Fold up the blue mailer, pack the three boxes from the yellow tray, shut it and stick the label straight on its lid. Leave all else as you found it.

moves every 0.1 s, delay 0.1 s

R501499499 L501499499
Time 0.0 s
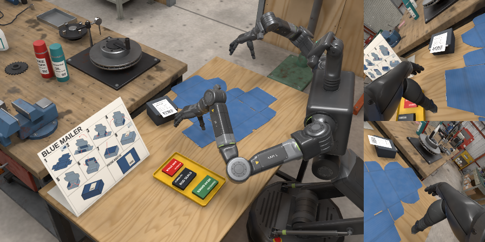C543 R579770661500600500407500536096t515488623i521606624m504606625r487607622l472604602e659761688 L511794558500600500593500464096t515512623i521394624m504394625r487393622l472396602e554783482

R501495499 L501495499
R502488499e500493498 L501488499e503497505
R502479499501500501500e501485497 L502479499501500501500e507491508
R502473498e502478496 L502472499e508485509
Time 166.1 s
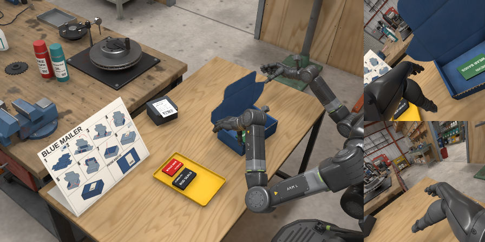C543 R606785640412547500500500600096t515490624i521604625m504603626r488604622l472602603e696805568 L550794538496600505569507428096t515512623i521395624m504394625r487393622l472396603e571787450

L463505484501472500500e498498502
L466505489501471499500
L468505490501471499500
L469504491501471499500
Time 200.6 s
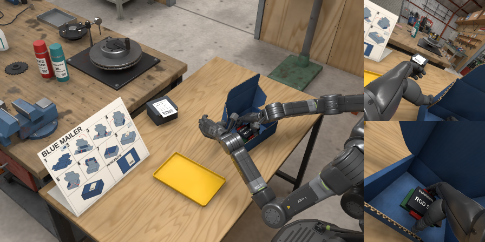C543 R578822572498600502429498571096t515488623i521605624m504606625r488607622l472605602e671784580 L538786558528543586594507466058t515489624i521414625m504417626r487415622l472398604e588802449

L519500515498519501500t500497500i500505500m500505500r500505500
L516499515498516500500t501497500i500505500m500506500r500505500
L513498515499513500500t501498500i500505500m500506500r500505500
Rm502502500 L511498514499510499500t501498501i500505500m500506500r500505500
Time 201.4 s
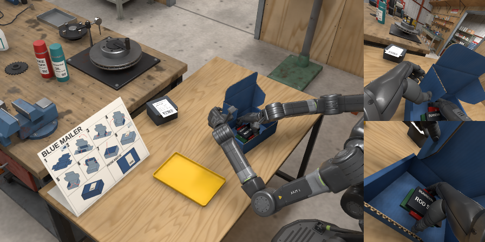C543 R578822572498600502429498571096t515488623i521605624m504606625r488607622l472605602e671784580 L550786568557546568575504434036t514480624i521427626m504431626r487428622l472398604e578794455

L505498511498506499500t501497500i500506500r500505500
L505498510499505500500t501503500i500506500r500505500
L505499509500504500500i500506500r500505500
Rt500501501 L504500508500503500500i500506500r500499500
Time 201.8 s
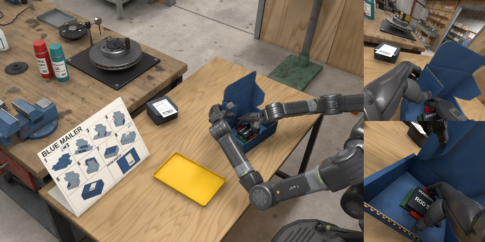C543 R578822572498600502429498571096t515488623i521605624m504606625r488607622l472605602e671784580 L552786571563547563570503428032t514479624i521434626m504430625r488434622l472398604e577791460

L503499507t501495499i500503499m500501500r500501500
L502499506t503480496i500507497m500504499r500502499l500501500
L502499505t504469491i500511495m500507498r500504499l500501501
L501499504t504471490i500514495m500507498r500504499l500499500
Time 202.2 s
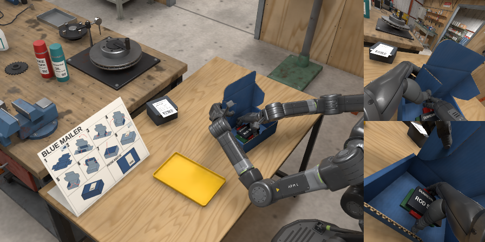C543 R578822572498600502429498571096t515488623i521606624m504606625r488607622l472605602e671784580 L553786574564547561568503427020t515471623i521439624m504433624r488436621l472399604e576790462

L501499503t502482493i499516495m500507498l500498499
L501498503t500496500i499512497m500503500l501500500
Lt500494499i499513496m500502500r500501500l500502501
Rt499502500 Lt501489496i500514495m500501500r500501500l500502501
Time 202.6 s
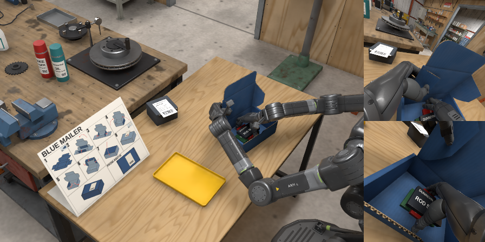C543 R578822573498600502429498571096t515488623i521606624m504606625r488607622l472605602e671784580 L553785575564547561568503427005t515462621i520444624m504440623r488439621l472399604e577790463

Ri501500500 L502500502t502484493i500513494m500502499r500502500
hold
Rt500501500m501500501 Lt501482493i499516494m500504500r500502500l500499500
Rt500499499 Li499517493
Rt499498499 Li498518493m500504499r500502500l500501500
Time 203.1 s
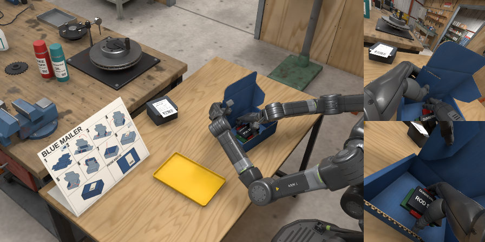C543 R578822573498600502429498571096t515487622i521606624m504608625r488607622l472605602e671784580 L553786575564547561568503427004t515461621i521444624m504442622r488441621l472400605e577790464

Rt499498499m501499501 Lt501481492i498518492m500505498r500502499l500502501
Rt499498500 Lt501480492i499518492r500502499l500503501
Rt500499500 Lt502480492l500503501
Rt500501501m502498501
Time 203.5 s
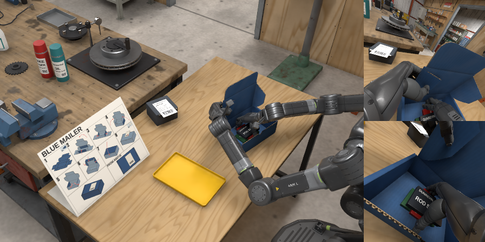C543 R578822573498600502429497571096t514484620i522606624m504608625r488607622l472605602e671784580 L553786575564547561568503427003t515463622i526446624m504443623r488442620l472404607e576790464

Rt501504502 Ll500503501
Ri499500500
R502505499t501503502m502497502
Rm502497501
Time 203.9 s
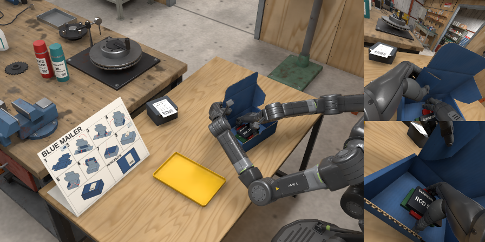C543 R578822573498600502429497571096t515486622i521605624m504608625r488607622l472605602e671784580 L553786575564547561568503427003t515463622i525446624m504444623r488442620l472412610e576790464

Rt501503501i500501500
Rm502496501
Li495517492m501505497l500498500
hold
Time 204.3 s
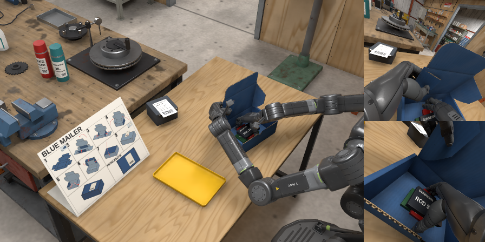C543 R578822573498600502429497571096t515487622i521605624m504608625r488607622l472605602e671784580 L553786575564547561568503427003t515463622i525446624m504443623r488442620l472413610e576790464

Rt500503501
Rm502495502 Lm500505498r501502499l500501500
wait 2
Rt500503501
Rm502495501 Lt502481493l500501500
Rm502494501 L501500497500499500500t501491497i497507497m500502499r500501500
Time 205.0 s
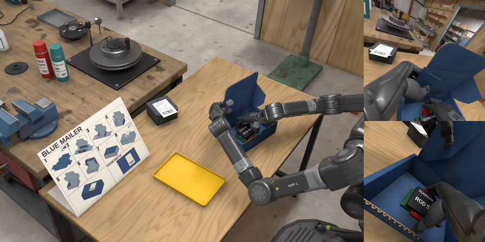C543 R578822573498600502429497571096t515488623i521605624m504607625r488607622l472605602e671784580 L553786575564547561568503427003t515463622i525446624m505444623r488442620l472413609e576790464

Rt501503501i501502499 L499500490500498500500t500501500i500499500m500499500r500499500l500499500
L496500484500495500500m500499500r500499500
L491500481500492500500t500501500i501499500m500499500r500499500l501500500
L489500481500490500500t500501500i501498500m500499500r500499499l500498500e500504478
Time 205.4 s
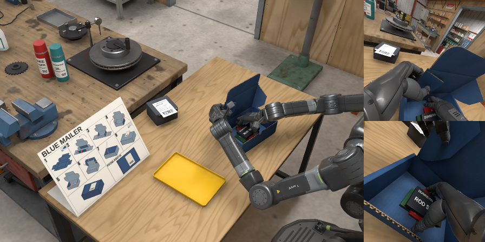C543 R578822573498600502429497571096t516488623i522604625m505607625r488607622l472605602e671784580 L552786571561546564572503430008t515466623i525444625m505441624r488439621l472412609e577791460

Rt500504501 L488499482500489500500t500502499i501497499m500497499r500498499l500496499
Ri500504499m501494502 L488499484500489500500t500511501i500486500m500490500r500495499l500491497
Rt500504501m501494502 L488499487500489500500t500521501i498481500m500482500r500488501l500490496
R503499498 L488500488500489500500t500522501i495473498m500480501r500485501l500489495
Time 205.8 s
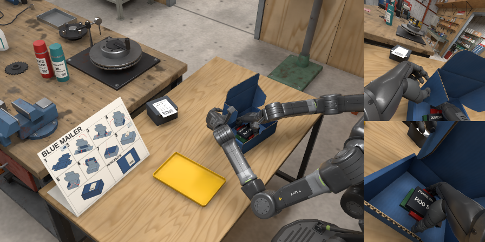C543 R578822573498600502429498570096t516488623i522606624m505607625r488607622l472605602e671784580 L546786565550546573582503442025t515473623i526434625m505433624r488434620l472405607e577793452

R502489497498500498500i499500500m500493501 L487500488500490500500t500519501i497479500m500482501r499481501l500492496
R501474497t499503500i499499500 L484499486500492500500i498489501r499486501
R501458497t499498500i500498501m499501500 L482498483t500504500r499490500
R503451497t500496499m499505499 L481498481
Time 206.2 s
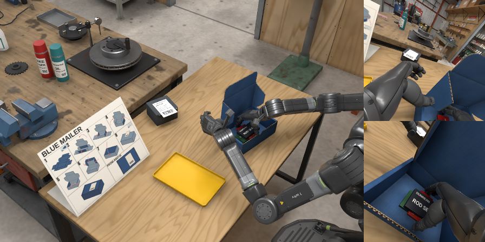C543 R578815572500600500429500571096t515492624i521606624m505601626r488607622l472605602e670783581 L539786560540546579588503453070t515496625i522410625m505412625r487414622l472396602e579795447

R503449497e488479508 L481499482
R503464498 L487499488
R502483500t500499500m500501500
Ll500501501
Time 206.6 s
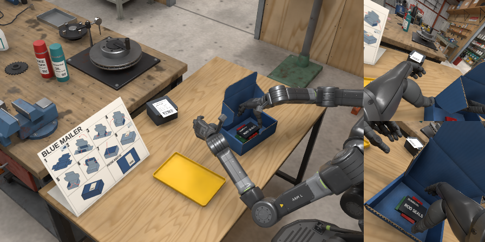C543 R579798571500600500429500570096t515488623i521606624m504606625r488607622l472605602e666775583 L532786553540546579588503453069t515495624i522410626m505411625r487410622l472396602e576793443

Ll500502501
L502498500l500502501
Ll500502501
Ll500503502
R502499501 Ll500504502
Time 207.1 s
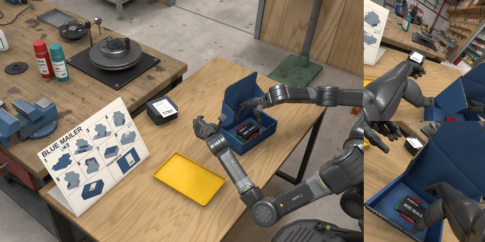C543 R579798571500600500429500570096t515488623i521606624m504606626r488607622l472605602e666775584 L532786553540546579588503453069t515495624i522410626m505411625r487410622l472398604e576793443

R503499501
Ll500503502
Ll500503502
Ll500504502
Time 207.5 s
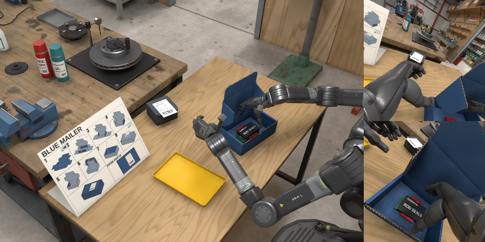C543 R579798571500600500429500570096t515488623i521606624m504606626r488607622l472605602e666775584 L532786553540546579588503453069t515495624i522410626m505411625r487410622l472402606e576793443

L501499500l500504502
Ll500503501
Le509509512
Le517516522
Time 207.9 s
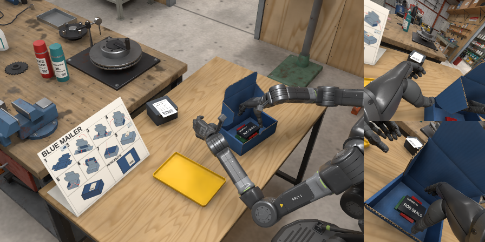C543 R579798571500600500429500570096t515488623i521606624m504606626r488607622l472605602e666775584 L532786553540546579588503453069t515495624i522410626m505411625r487410622l472408608e576793443

Le520517527
Ll500501500e520514528
Le520512529
Ll501500500e518510529
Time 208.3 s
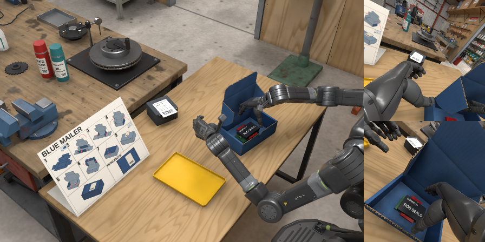C543 R579798571500600500429500570096t515488623i521606624m504606626r488607622l472605602e666775584 L532786553540546579588503453069t515495624i522410626m505411625r487410622l472409608e584799453

Ll500499500
L501498500500500500500e505501509
Le502500504
L502499500
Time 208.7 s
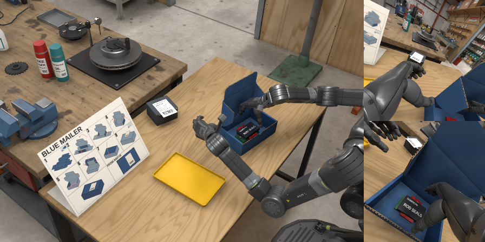C543 R579798571500600500429500570096t515488623i521606624m504606626r488607622l472605602e666775584 L532786553540546579588503453069t515495624i522410626m505411625r487410622l472408608e589802461

hold
hold
hold
R501499499 L501499498500499500500 B500501497
R500499498500499500500 L501499496 B500503494
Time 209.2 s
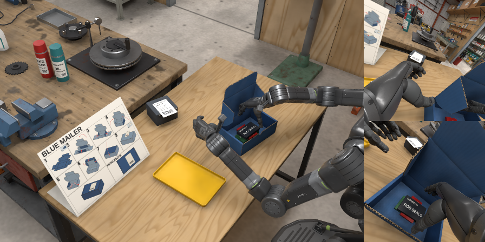C543 R579798571500600500429500570096t515488623i521606624m504606626r488607622l472605602e666775584 L532786553540546579588503453069t515495624i522410626m505411625r487410622l472408608e589802461

R500499497500498500500 L501498494500498500500 B501506492
R499498496500498500500 L501498492500498500500 B501507490
R498499495500497500500 L500499490500497500500 B501508487
R499499495500497500500 L501499490500497500500 B501510484
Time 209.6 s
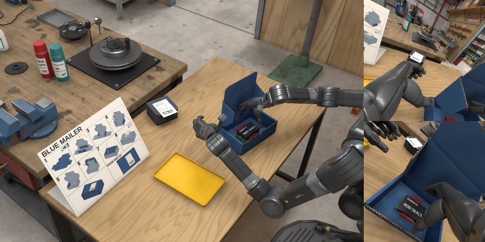C543 R579798571500600500429500571096t515488623i521606624m504606626r488607622l472605602e666775582 L532786553540546579588502453069t515495624i522410626m505411625r487410622l472408608e588803460

R499499495500496500500 L502499489500496500500 B501511482
R498499493500496500500 L501499487500496500500 B502512481
R498499493500496501500 L502499486500496500500 B502513479
R497499493500495501500 L501499486500496500500 B502513478
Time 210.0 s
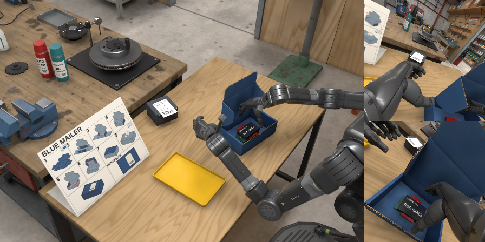C543 R579798571500600500429500571096t515488623i521606624m504606626r488607622l472605602e667775579 L532786553540546579589502454069t515495624i522410626m505411625r487410622l472408608e586805459

R498499493500495500500 L502499485500495500500 B502514477
R499498493500495500500 L502498485500495500500 B502514477
R498499493500495500500 L501499485500495500500 B501514477
R497499493500496500500 L501499485500496500500 B501514478
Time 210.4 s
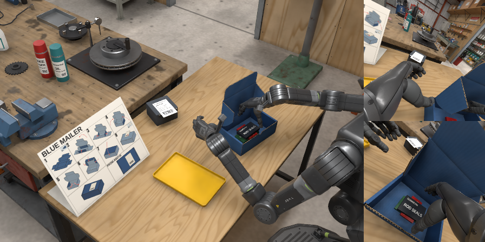C543 R579798571500600500429500570096t515488623i521606624m504606626r488607622l472605602e669775576 L532786553540546579589502454069t515495624i522410626m505411625r487410622l472408608e582807457

R498499493500496500500 L502498486500496500500 B502514478
R498498494500496500500 L502499486500496500500 B502513478
R498499495500496500500 L502499488500496500500 B502512480
R499499495500496501500 L502499489500496501500 B501511482
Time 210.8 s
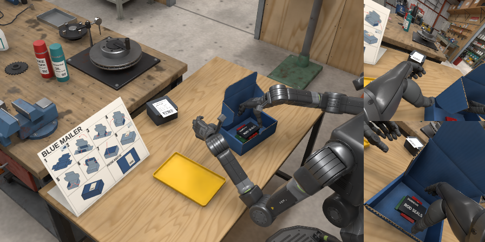C543 R579798571501600500429500571096t515488623i521606624m504606626r488607622l472605602e669775572 L532786553540546579589502454069t515495624i522410626m505411625r487410622l472408608e579809456

R500499495500496501500 L502498490500497501500 B501510484
R500499495500497500500 L502498490500497500500 B501509486
R500499496500498500500 L501498492 B501508488
R499499497500498500500 L501499494500498500500 B501506490
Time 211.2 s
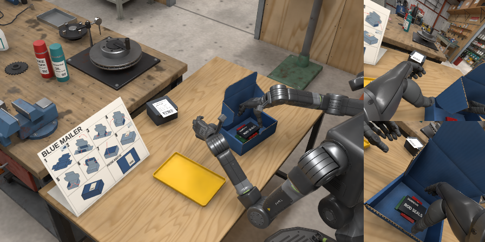C543 R579798570500600500429500570096t515488623i521606624m504606626r488607622l472605602e670775569 L532786553540546579589502454069t515495624i522410626m505411625r487410622l472408608e577811455

L502499496 B501504493
L502499498
hold
hold
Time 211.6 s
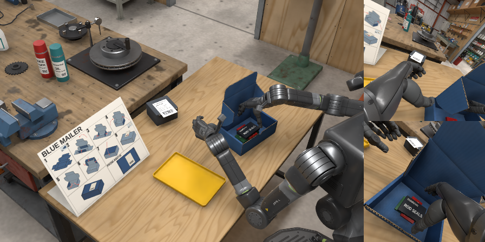C543 R579798571500600500429500571096t515488623i521606624m504606626r488607622l472605602e670775568 L532786553540546579589502454069t515495624i522410626m505411625r487410622l472408608e575811455

hold
L501499499
hold
hold
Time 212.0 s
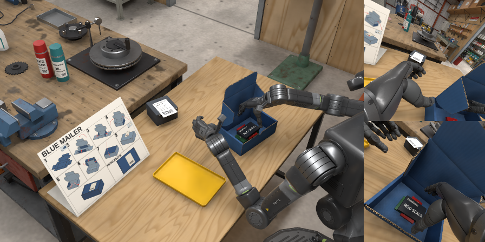C543 R579798571500600500429500571096t515488623i521606624m504606626r488607622l472605602e670775568 L532786553540546579589502454069t515495624i522410626m505411625r487410622l472408608e575811455

hold
R511500480505499505500t500504501i500496501m500496500r500496500l500497502 L491504511497502490500
R520502461509499510500t500510502i500491501m500490500r500490500l500493504 L481510522494503480500
R525504451511499512500t500511501i500487501m500489500r500488500l500492504 L477512527492504476500
R524503452511498512500t500513500i500488500m500489500r500488500l501491504 L480511526492504476500
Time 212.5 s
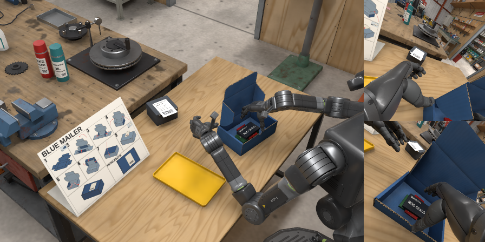C543 R582798563493600507429491570093t515492624i521600626m504601626r488602622l472601604e674779567 L528788557548543576587488452069t515495624i522410626m505411625r487410622l472408608e571808460

R524503452511498512500t500510500i500489500m500488500r500488500l501491503e513519490 L487508525492503478500
R523504454510498511500t500511500i500489500m500488500r500488500l500492502e509517490 L494506524491502479500
R519504464508499509500t500502500i500501500m500497500r500495500l500494501e506514490 L503504525490502480500
R514506474506499507500t500510500i500497500m500500499r500496500l500494501e505511491 L509502527489502480500
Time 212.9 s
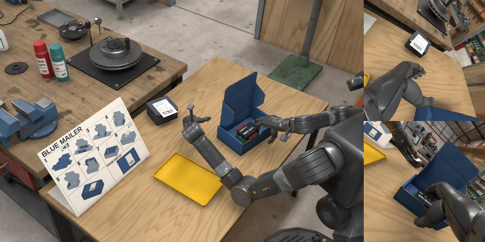C543 R590800545476595522431467565063t515507625i521584626m504586626r488585622l473589609e680788563 L522792568565533568574455451069t515495624i522410626m505411625r487410622l472408608e561799473

R508509483504499504500t499500500m500497500l500497500 L516502528487501479500
R504514491502500502500t500503500m500495500r500497500l500496500 L520503527486501479500
R500519498501500501500t500502500i500497500m500495500 L525504525487501480500
R498524503t500510499i500495499m500499499 L530505521488501483500e500487516
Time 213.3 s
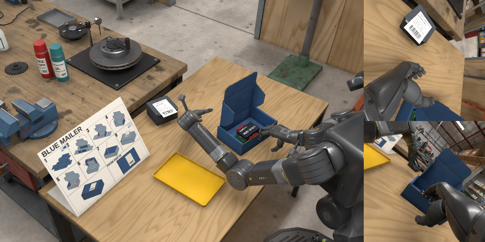C543 R594804537470591528433458562056t515511625i521582626m504582625r488581622l473583609e682792559 L528794579575523562555426460069t515495624i522410626m505411625r487410622l472408608e558790486

R496528506t501521496i500489498m500496499 L536507517488500485500e500494508
R495528506t500502500i500498500m500499500 L536508513489500487500e499497503
R498518504500500501500t500492501i500504501 L525505508493500491500e499498501
R500506501 L510501503
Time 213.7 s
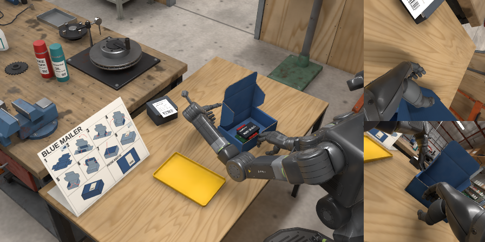C543 R592815539469591529433458561035t516526623i521574625m504578625r488580622l472582609e685794558 L542797587580515558535410474069t515495624i522410626m505411625r487410622l472408608e559786490

hold
hold
hold
hold
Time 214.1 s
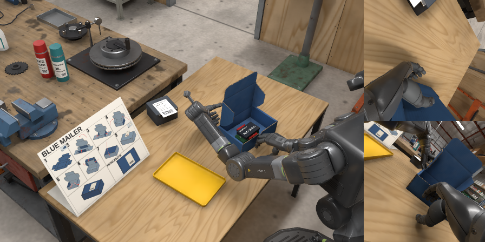C543 R591817539469590529433457561050t515515624i521579626m504579625r488580622l472582609e686795558 L544797587581514558532408477069t515495624i522410626m505411625r487410622l472408608e559786490

R497499505 L506501497
R494499509 L512503494500501501500
R495499507 L515505493
L514504493501502501500
